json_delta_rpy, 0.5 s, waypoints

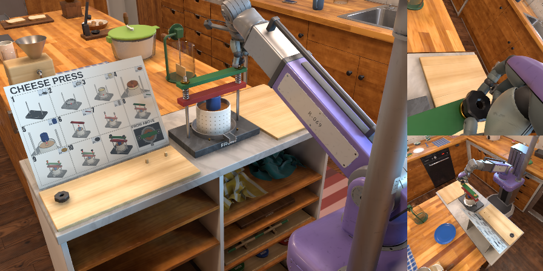R 646 -6 233, 0 2 -100, 67 -74 -1, 13, tips 17 24 104, 17 73 105, 7 32 77, -8 29 70, -16 30 60. Camera -384 698 698, 76 -42 -50, -50 -87 -3

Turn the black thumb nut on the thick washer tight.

{"arm": {"position": {"x": 0.9, "y": 1.5, "z": 0.5}, "rotation": {"roll": -0.7, "pitch": 0.0, "yaw": -22.5}, "grip": 0.17, "thumb": {"thumb_x": -0.5, "thumb_y": -2.0, "thumb_z": 1.2}, "index": {"index_x": -0.1, "index_y": 2.1, "index_z": -0.5}, "middle": {"middle_x": 0.0, "middle_y": 0.0, "middle_z": 3.0}, "ring": {"ring_x": 0.0, "ring_y": 0.2, "ring_z": 1.9}, "little": {"little_x": 0.3, "little_y": -0.4, "little_z": 1.7}}}
